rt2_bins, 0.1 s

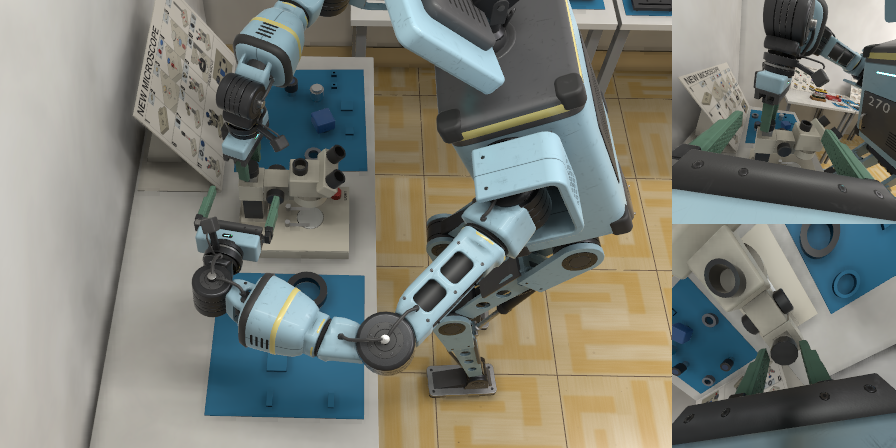R 545 53 221, 0 -1 -100, 36 93 0, 43. L 543 183 291, -18 -98 -9, -98 18 0, 110. Base. Camera 370 1084 1585, 0 -55 -84, -100 -1 1

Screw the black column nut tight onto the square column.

0 128 128 128 128 128 129 169 128 128 128 128 128 128 0 128 128 128
